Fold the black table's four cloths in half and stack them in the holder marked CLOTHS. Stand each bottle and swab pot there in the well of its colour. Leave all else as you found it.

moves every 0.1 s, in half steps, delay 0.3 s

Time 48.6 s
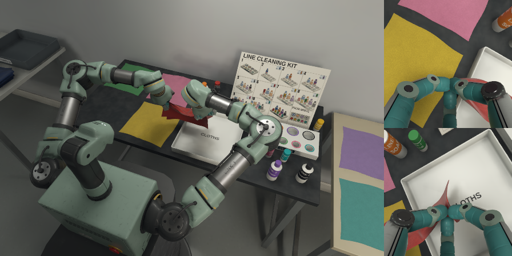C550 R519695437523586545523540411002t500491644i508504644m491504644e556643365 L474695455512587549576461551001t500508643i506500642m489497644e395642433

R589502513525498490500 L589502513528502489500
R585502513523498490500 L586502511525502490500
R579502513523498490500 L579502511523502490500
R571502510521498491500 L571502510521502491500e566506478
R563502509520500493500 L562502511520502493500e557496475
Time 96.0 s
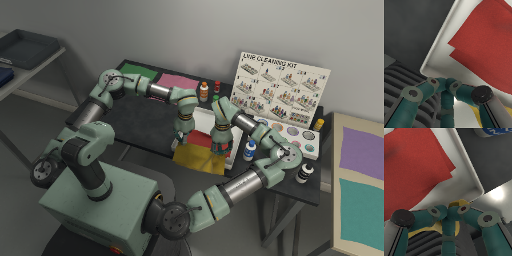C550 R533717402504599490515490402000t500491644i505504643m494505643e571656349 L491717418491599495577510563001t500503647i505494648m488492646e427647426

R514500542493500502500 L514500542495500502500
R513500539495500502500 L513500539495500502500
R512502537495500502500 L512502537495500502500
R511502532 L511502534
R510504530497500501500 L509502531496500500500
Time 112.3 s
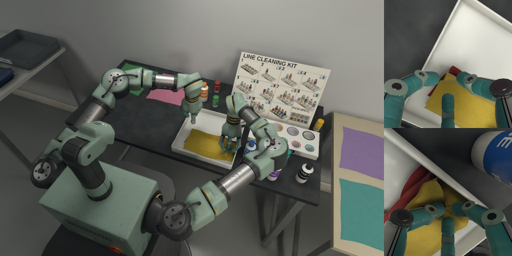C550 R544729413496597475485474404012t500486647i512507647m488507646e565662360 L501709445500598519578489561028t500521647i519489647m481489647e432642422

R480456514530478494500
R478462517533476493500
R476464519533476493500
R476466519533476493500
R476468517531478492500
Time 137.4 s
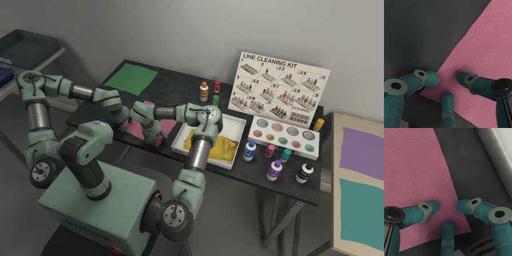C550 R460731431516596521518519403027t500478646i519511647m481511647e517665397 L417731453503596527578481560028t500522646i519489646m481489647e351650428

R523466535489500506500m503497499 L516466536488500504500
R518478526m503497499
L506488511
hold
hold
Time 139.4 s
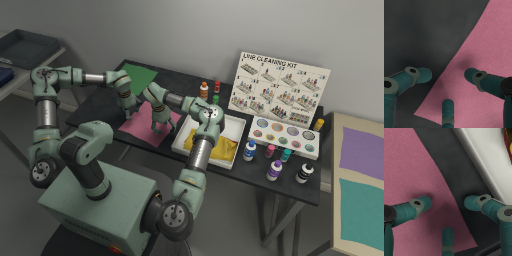C550 R470727443511599505507505400049t500467647i528516647m471516647e519663396 L423727468498599512583495555050t500533646i528483646m471484647e363648432

R505524504 L502524505
R502518501 L502520501
R501512498500500500500
hold
hold
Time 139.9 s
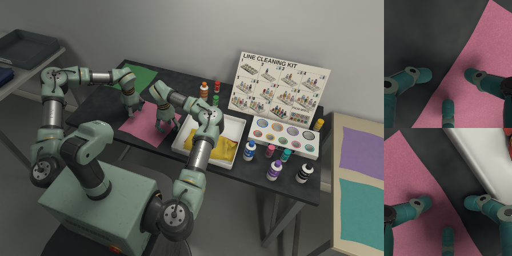C550 R473731447509600501502501400049t500467647i528516647m471516647e519666397 L425731473496600508586499552050t500533646i528483646m471484647e368651434

hold
R503502503t500503500i498499500m502499501 L506502502t500497500i498502500m502501500
R504502506t500504499i495497499m504498499 L507502503t500497499i496503499m504503499
R503502508t500503500i498499500m502499500 L509502504t500497500i498501500m502502500
Rt500503499i496498499m504497499 Lt500498499i497502499m504504499
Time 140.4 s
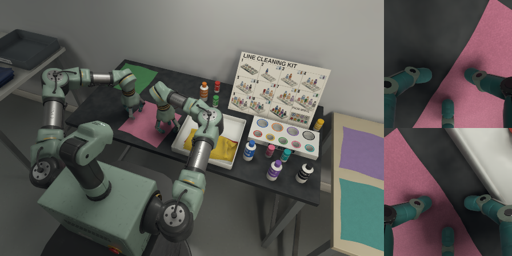C550 R473732447509600501502501400049t500467647i528516647m472516646e518667397 L425732473496600508586499551050t500533646i528483646m472483647e369652435

Rt500499500i501500500m501498500 Lt500500501i500500501m499501501
Rt500499500 Lt500498499i496502499m503505499
Rm501496501 Lt500496499i494504498m506507498
Lt500500501i501499500m501504500
Rm502495500 L500500500t500502501m500503501
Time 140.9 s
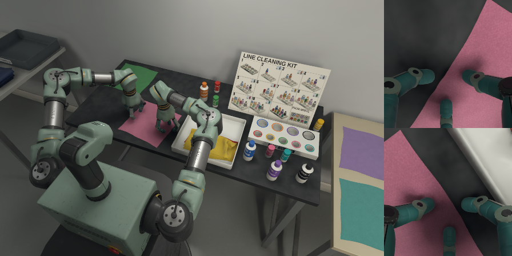C550 R473732448509600501502501400043t500471646i525514646m473518646e517667397 L426732474496600508586499552045t500530646i525486646m473482646e370652435

Rm502494500 Lm498501502
Rt500504500i497499500m504494500 Lt500497500i499501501m501503501
R505502504t500502500m503495499 L504500501t500497499i497502499m501502499
R505504508t500505498i493496498m507493497 L507502505t500494498i493504498m505504498
R505504508t500501500i499500500m502497499 L509502505t500499500i499501500m501502500
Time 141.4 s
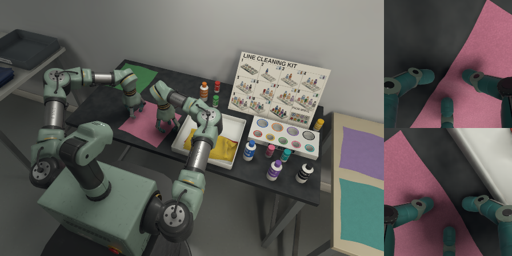C550 R473732448509600501502500400045t500470646i526515646m473518647e517667397 L426732474496600508586499551043t500530647i525485646m475484646e370652435

R502502505t500504499i496498499m505496499 Lt500497499i496502499m505504499
Rt500500501i501501501m500499501 Lt500502501i501499501m499501501
Ri498499500m501498500 Lt500497499i496502499m503505499
Rt500503499i494496498m505495498 Lt500501501i501500501m499502501
Rt500504499 Lt500497499i497502499m503504499
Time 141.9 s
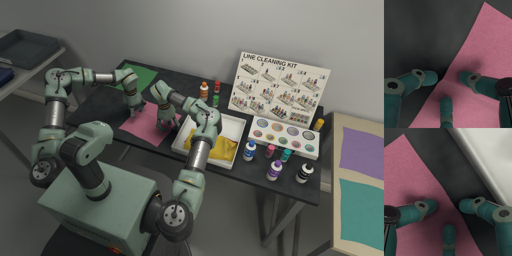C550 R473732449509600501502501400035t500475646i521513646m477515646e517667398 L427732475496600508586499552035t500525646i521488645m478485646e371652435

Rm505495498 Lt500497499i496503498m505505498
Rt500503499 Lt500501501i503498501m500503501
Rt500501500i500500501m501499501 Lm498502502
R501496498t500501500i499500501m501499501 Lt500499501i502499502m496500502
R501496503t500501500i498499500m502499500 L504500500t500498499i497502499m501502500
R502498507t500503500i497498499m503498499 L507500503t500495498i492505497m504504498
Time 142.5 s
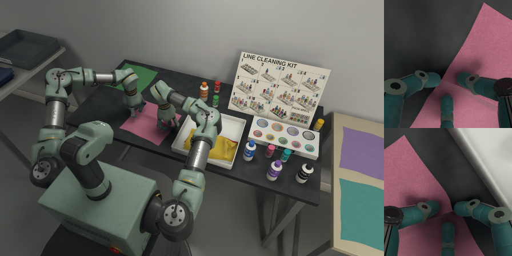C550 R474733449509600501502501400024t500479645i515509644m482511644e517668398 L427733475496600508586499552029t500523645i517490644m480486645e371653435

Ri497498499m503498499 L509500504t500496498i492504497m505505498
hold
Rt500502500i498499500m502499500 Lt500498500
Rt500501500i499500500 Li499501500
Ri501501501m499500501 Lt500505502i505497503m495498503
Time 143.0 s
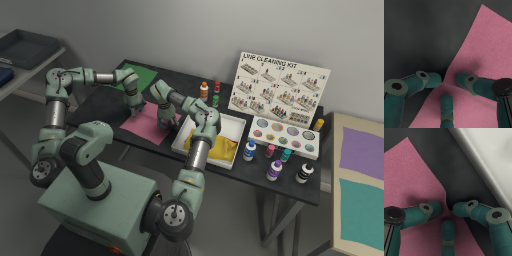C550 R474733450509600501502501400018t500481645i513508644m484509644e516667398 L428733476496600508586499552024t500521645i515491644m482488645e372653436

Rt500499500m499501501 Lt500501501i501500501m500500501
R503498499t500500501i500500501m500500501 Lt500497499i496502499m504502499
R504498501t500504499i496497498m504498498 L503498499t500494498i493504497m506503498
R502500505i494496497m506497497 L506500502t500494498i493504497m506503498
R502500505t500505498i494496497 L507500503
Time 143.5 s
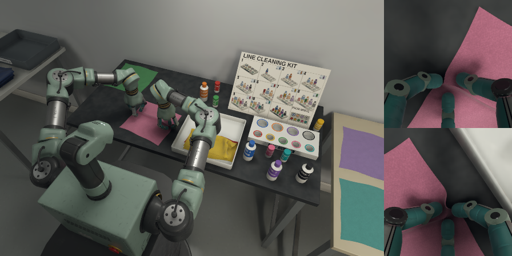C550 R474733450509600501502501400016t500483645i513508644m485508644e516667398 L428733476496600508586499552023t500522646i515491645m483491645e372653436

R502500507m504498499 L509498504t500497499i497502499m503502499
R502498505 L508498501t500498500
R500498504t500502500m502499500 L508498501t500498500i498501500m502501500
R500498504i499499500 L508498501i498501500m502501500
R500498504t500502500i498499500m502499500 L508498501t500498500
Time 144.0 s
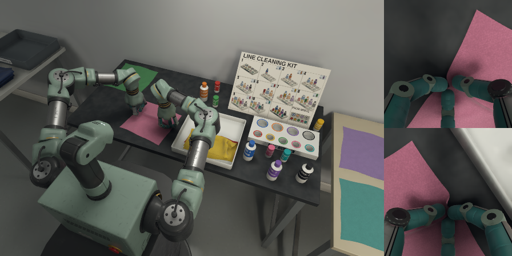C550 R474733452509600501502501400005t500487644i507504642m491506642e515668398 L429733477496600508586499552008t500514644i508495642m490494643e373653436

R500498504 Lt500498500i498502500m502502500
R501498503t500503499m502498499 L506498500m502502499
Ri497498499m502498499 Lt500498500i497502499m503502499
Lt500497500
Rt500503499
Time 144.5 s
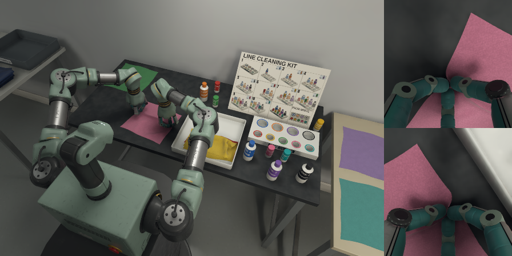C550 R474733453509600501502501400003t500488644i506504643m492505643e514668399 L430733477496600508586499552003t500512644i506496643m492495643e375653436

Rm502499499 Li496502499m503501499
Lt500497499m503502499
Ri497497499
R501498498t500503499 Li496503498m504502499
Rm503498499
hold
Rt500504498i496497498 Lt500496499i495503498m504502498
Rt500506497i494496496m505497497 Lt500494497i492504496m506504496
Rt500511494i488492492m511494493 Lt500490494i487508491m512507492
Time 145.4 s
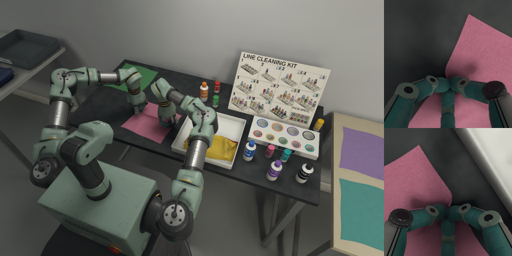C550 R474733454509600501502501400001t500489645i506504644m493504643e513668399 L431733478496600508586499552000t500510645i505497644m493496644e376653436

Rm511493493 Lt500489494i486508490m513508491
Ri488492492m511493493
Rt500511494 Lt500489494
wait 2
R501494498 L501492498
R501488498 L501488498
R501480498 L501480498
R499474497m511493493 L501474496
R500470496 L501470496
R500470496 L501468496
R501468496 L501468496
R501468498 L503468497
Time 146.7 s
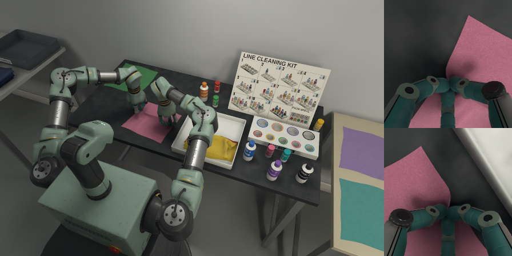C550 R474731454509600501502501400000t500489645i505504643m494504643e513666399 L431731478496600508586499552000t500510645i505497644m494496643e375652436

R501468498 L503470497
R499472497 L503470497
R499474497 L501472496
R499478497 L501476496
R501484496 L501484496
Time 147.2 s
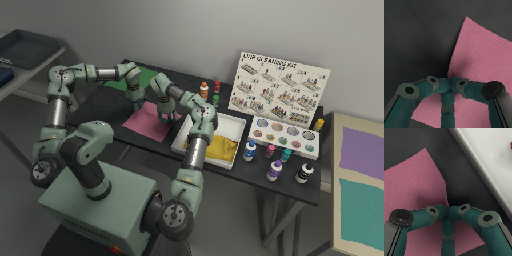C550 R474726454509600501502501400000t500489645i505504643m494504643e513663398 L431726478496600508586499552000t500510645i505497644m494496643e375649435

R501490496
L501494498
hold
hold
hold
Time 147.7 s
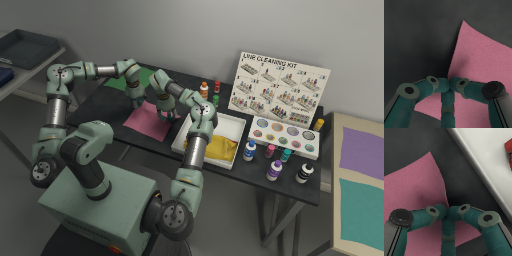C550 R473722454509600501502501400000t500489645i505504643m494504643e512660398 L431722477496600508586499552000t500510645i505497644m494496643e375647435

hold
R501484498500498500500 L500484494500498500500
R503470499499496502500 L499470491499496502500
R503456499497494501500 L499456487497492501500
R503448499497492501500 L499448487497492501500e510470491
R503444499497490501500 L498444484497490501500
R504442500497490501500 L498442484497490503500
R504440495497490503500 L498440482497490503500
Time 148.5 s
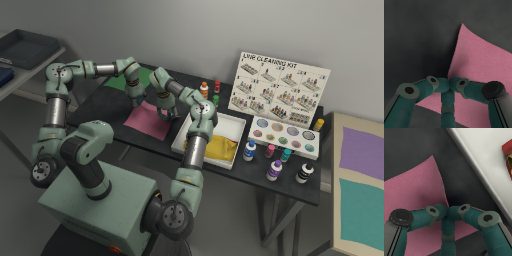C550 R474719454509600501503500400000t500489645i505504643m494504643e512658398 L431719477496600508585500553000t500510645i505497644m494496643e375645434

R505440491495490502500 L500440478495490502500
R506444485495488502500 L500444472495488502500
R504448478495488502500 L500446466495488502500
R506454468e517480489 L499454457
R506458457 L500458449499494502500
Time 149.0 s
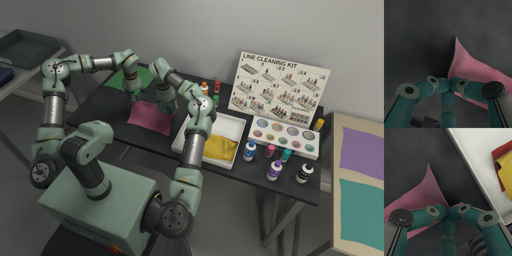C550 R474708454508600499510498400000t500489645i505504643m494504643e510651397 L430708474494600505581502559000t500510645i505497644m494496643e376638431

R506468445 L502468439
R508476435 L505474431500498500500
R508486424 L507484421
R507490415 L507490415
R507494409 L507494409
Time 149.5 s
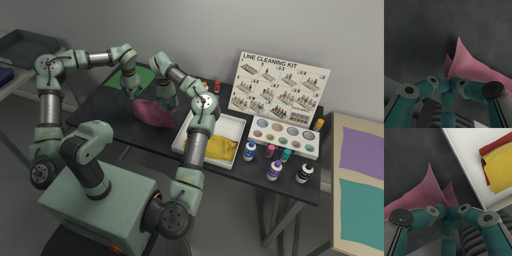C550 R475700449507600497515496401000t500489645i505504643m494504643e514646394 L430700466493600503578504563000t500510645i505497644m494496643e374632428

R508496407 L508494407
R509496405 L509496405
R509496405 L509496405
R509496403 L509496403
R513496404 L511496404
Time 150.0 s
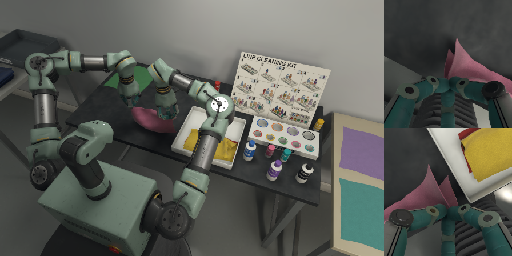C550 R476698433507600498515496401000t500489645i505504643m494504643e526644389 L431698451493600503577503563000t500510645i505497644m494496643e369629426

R521498407 L519498406
R527498412 L527498412
R538498416 L538500416
R547498422 L547500422e553488501
R558500428 L558500428
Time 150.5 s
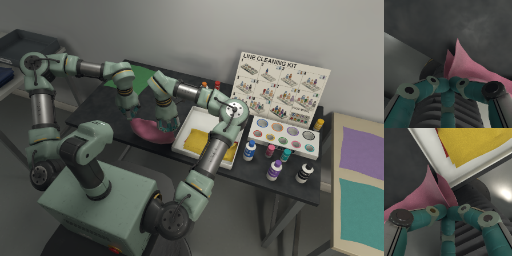C550 R478698415507600498515497401000t500489645i505504643m494504643e536644384 L433698433493600503577503563000t500510645i505497644m494496643e368627424

R566500433 L564500433
R571500437e570514441 L571500437
R572500440e569514437 L573502438
R574502441e566516433 L574502441
R573502442 L573502442
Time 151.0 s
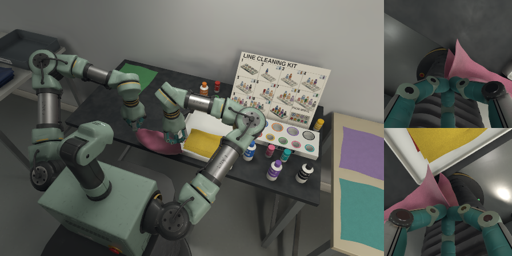C550 R487698400507600497515496401000t500489645i505504643m494504643e548646375 L443698418493600503577504563000t500510645i505497644m494496643e379625424

R573502442 L573502442
R571500444 L573502444
R568500445 L570502445
R566502446 L567502448
R562504449 L564504450
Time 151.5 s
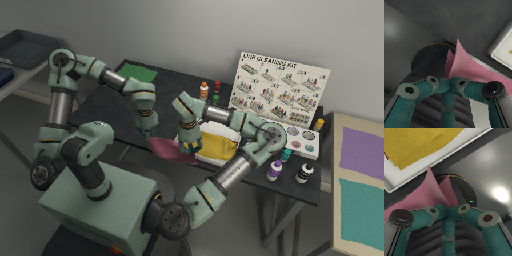C550 R502699389506600497515496401000t500489645i505504643m494504643e561648362 L457699407493600503577504563000t500510645i505497644m494496643e396624424

R559506452 L561506453
R552510458 L553512456
R547516462 L547518462
R540524468 L540524468
R533528474 L533530474
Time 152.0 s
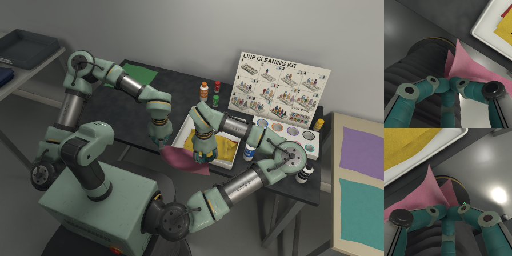C550 R515700379506600497515496401000t500489645i505504643m494504643e571650346 L471700397493600503577504563000t500510645i505497644m494496643e412624421

R528532477 L528534477
R522534481 L522536481
R516540485 L516540485
R511544489 L511544489
R507544492 L507546492
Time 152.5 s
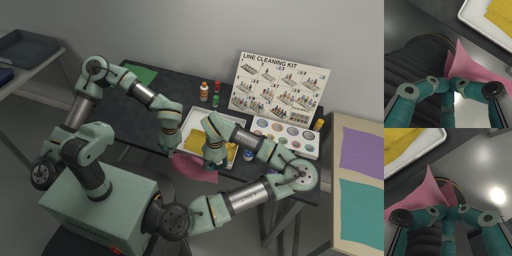C550 R524704373506600497515496401000t500489645i505504643m494504643e576654335 L479705391493600502577504563000t500510645i505497644m494496643e422627419

R504540495 L504542495
R501528496 L501528496
hold
hold
L496500499
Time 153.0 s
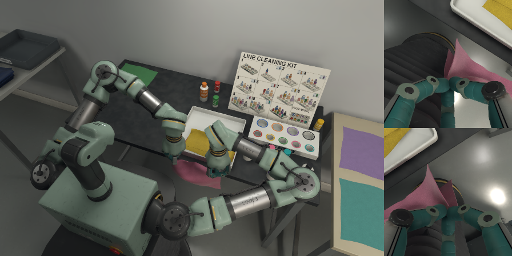C550 R527713371507600497515496401000t500489645i505504643m494504643e578660331 L482713389493600502577504563000t500510644i505497644m494496643e428632419

hold
hold
hold
hold
R494498500 L496498500
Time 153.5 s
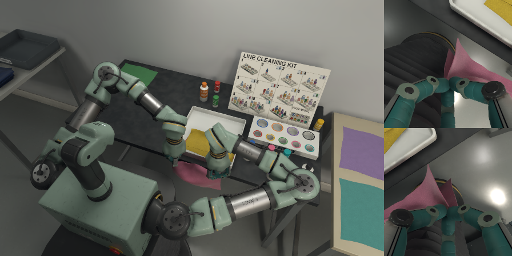C550 R527715371507600497515496401000t500489645i505504643m494504643e578661331 L482716388493600502577504563000t500510644i505497644m494496643e429634419

L493498502
R493498502
L496498500
hold
hold
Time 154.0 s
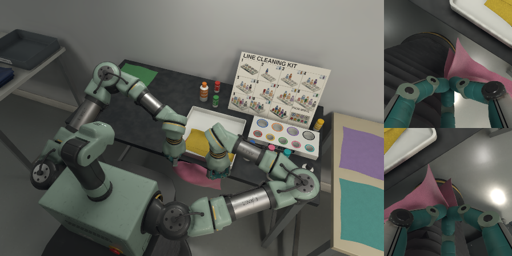C550 R527715371507600497515496401000t500489645i505504643m494504643e578661331 L482716389493600502577504563000t500510645i505497644m494496643e428634420

hold
hold
hold
hold
hold
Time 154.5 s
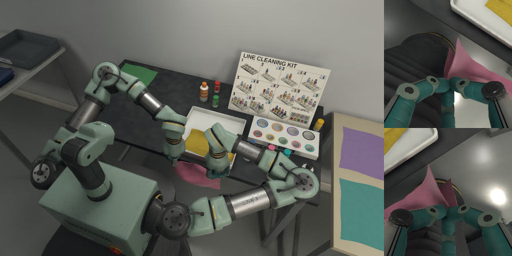C550 R526715371507600497515496401000t500489645i505504643m494504643e578661331 L482716389493600502577504563000t500510645i505497644m494496643e428634420

hold
R500498506 L500500506
R503500514 L503502514
R509504523 L506504524
R510506530 L508506529
R511508532 L511506534
R512508537 L512508537
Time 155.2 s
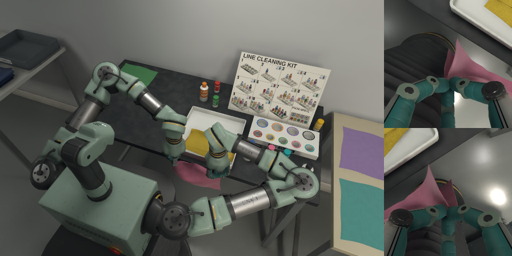C550 R527715372507600497515496401000t500489645i505504643m494504643e578661332 L482716390493600502577504563000t500510644i505497644m494496643e428634420

R513506539 L515508540
R514506542 L514508542
R517504545 L514504546500500500500
R518502548498500499500 L516500549498500499500
R517498551497500501500 L517498551497500501500
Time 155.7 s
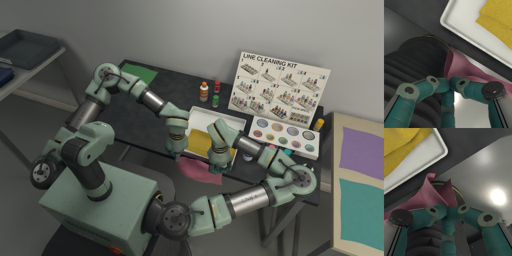C550 R529717379507600497515496401000t500489645i505504643m494504643e577662334 L485718396493600502577504563000t500510644i505497644m494496643e428636421

R519496552496500500500 L519496552496500500500
R518494554495500502500 L519496552495500502500
R520494555 L518496554495500502500
R518494554495500502500 L518496554495500502500
R518494554495500502500 L518494554495500502500
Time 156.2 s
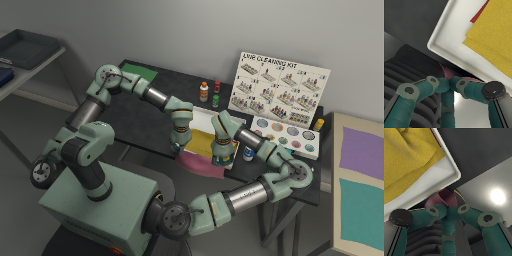C550 R533718388506600495515494401000t500489645i505504643m494504643e576662339 L488719406492600501577505563000t500510645i505497644m494496643e428638422

R519494552495500502500 L519494552493500502500
R519494552495500502500 L518494554
R519492552495500502500 L519494552493498502500
R519492552493502502500 L519492552
R517494550 L517494550495498502500
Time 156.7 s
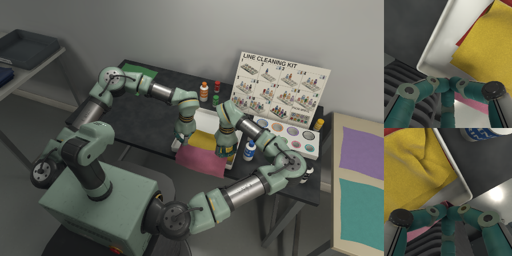C550 R537717399504600491515491402000t500489645i505504643m494504643e573660346 L492718416491599497577509563000t500510644i505497644m494496643e430641423

R516496547494502500500 L516496547495500502500
R515496544496500500500 L515498544495500502500
R514496542496500500500 L514498542496500500500
R513498539497500501500 L513498539496500500500
R512498537497500501500 L510498536
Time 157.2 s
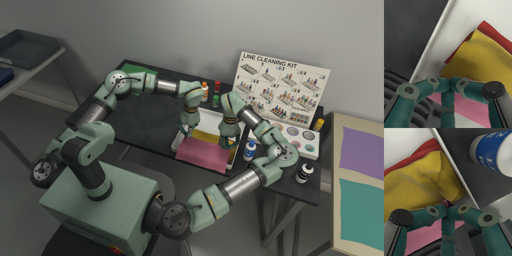C550 R541717409503599487514487402000t500489645i505504643m494504643e569659353 L496717427489599492576513563000t500510644i505497644m494496643e434644422

R511500532497500501500 L509498531497500501500
R509500527497500501500 L507498526
R505498519 L504498519
L501498509500500500500
hold
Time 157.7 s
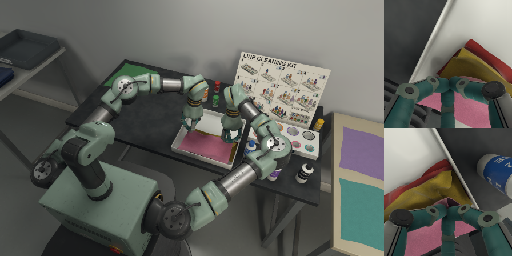C550 R544717417502599484515484402000t500489645i505504643m494504643e565658359 L499718434488599489576516563000t500510644i505497644m494496643e439648420

hold
hold
hold
hold
hold
hold
